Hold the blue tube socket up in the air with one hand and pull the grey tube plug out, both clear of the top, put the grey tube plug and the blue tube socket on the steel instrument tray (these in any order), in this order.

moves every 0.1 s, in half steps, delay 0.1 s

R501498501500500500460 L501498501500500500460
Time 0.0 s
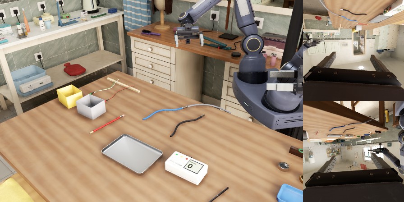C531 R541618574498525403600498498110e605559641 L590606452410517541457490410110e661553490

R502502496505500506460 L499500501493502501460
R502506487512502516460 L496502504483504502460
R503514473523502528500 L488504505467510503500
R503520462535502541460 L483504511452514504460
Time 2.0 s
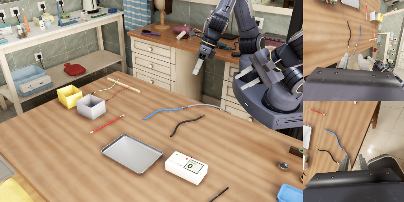C531 R542638530460590483514524596030e596556605 L568613461446573541464436567030e660554486

R505524444528440512500 L480506513462552505500
R503532438528436512500 L480504513462554505500
R491548443524446511500 L480504510463554504500
R478572452517460506500 L480504510466556504500
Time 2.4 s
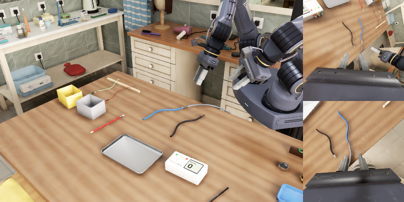C531 R542645517459590484472504596030e590561594 L564615463458582538496457590030e654554483

R473576468510478505500 L484502509473548503500
R475560485 L488500508482536501500
R486534494499498501500 L495500507489522500500
R494514500 L498500504494510500500
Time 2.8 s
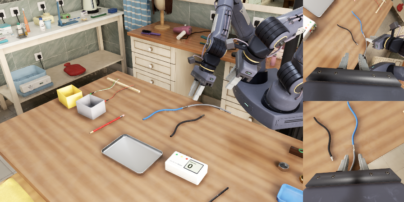C531 R537658512459590484462500593030e584566586 L561615464467587536522470593030e648554482

hold
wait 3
R501498504 L503498503
R503496506 L504496504
hold
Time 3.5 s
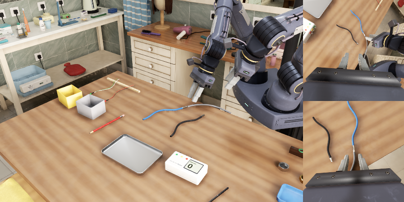C531 R537659512459590483462500593030e584566586 L561615464467588535523471593030e648554482

hold
hold
R494508500500498500489
R490518498500496500500
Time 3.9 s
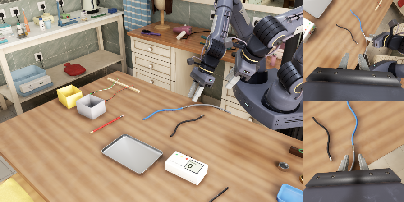C531 R537659512460590483462500592030e583567586 L561615464467588535523471593030e648554482

R485528498500496500500
R483532496500496500500
R486526497
R493518498e485514495
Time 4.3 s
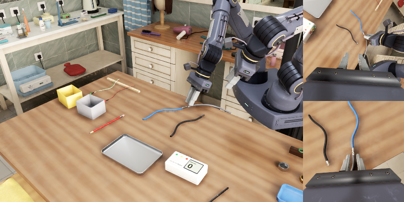C531 R533665512460590483459500591019e580570584 L561615464467588535523471593030e648554482

R497508500
R499506501499500501481
hold
hold
